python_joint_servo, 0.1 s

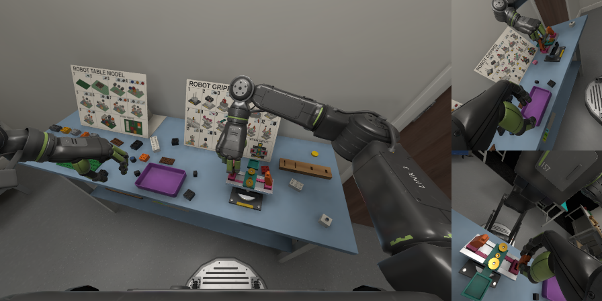R joints 83 17 -81 80 119 -101 -95, 398 -29 991, 0 0 -100, -96 29 0, 13, tips 15 31 124, 24 60 125, 7 60 125, -10 43 56, -22 42 50. L joints 104 96 -95 129 106 -63 -19, 338 306 1037, 0 0 -100, -64 77 0, 31, tips 15 -24 124, 24 -70 126, 6 -70 125, -10 -40 66, -21 -39 59. Torso joints 437. Base. Head 0 49. Camera 101 3 1403, 66 0 -75, 0 -100 0
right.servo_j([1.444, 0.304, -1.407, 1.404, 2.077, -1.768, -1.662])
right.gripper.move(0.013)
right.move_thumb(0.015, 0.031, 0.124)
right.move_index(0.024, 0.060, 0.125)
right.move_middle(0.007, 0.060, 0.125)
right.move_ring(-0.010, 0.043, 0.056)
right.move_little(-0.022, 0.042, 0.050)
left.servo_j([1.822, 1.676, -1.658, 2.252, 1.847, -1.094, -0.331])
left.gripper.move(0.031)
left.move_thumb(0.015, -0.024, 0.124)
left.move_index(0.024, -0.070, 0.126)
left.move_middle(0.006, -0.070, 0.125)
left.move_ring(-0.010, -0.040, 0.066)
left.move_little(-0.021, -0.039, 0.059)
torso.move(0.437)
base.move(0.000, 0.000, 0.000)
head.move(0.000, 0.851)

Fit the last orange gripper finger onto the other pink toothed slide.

right.servo_j([1.439, 0.317, -1.407, 1.423, 2.070, -1.748, -1.638])
right.gripper.move(0.000)
right.move_thumb(0.017, 0.054, 0.115)
right.move_index(0.022, 0.047, 0.120)
right.move_middle(0.006, 0.047, 0.119)
right.move_ring(-0.011, 0.043, 0.056)
left.servo_j([1.822, 1.676, -1.658, 2.251, 1.847, -1.094, -0.332])
left.move_thumb(0.015, -0.024, 0.125)
base.move(0.000, 0.000, 0.001)
head.move(-0.002, 0.850)
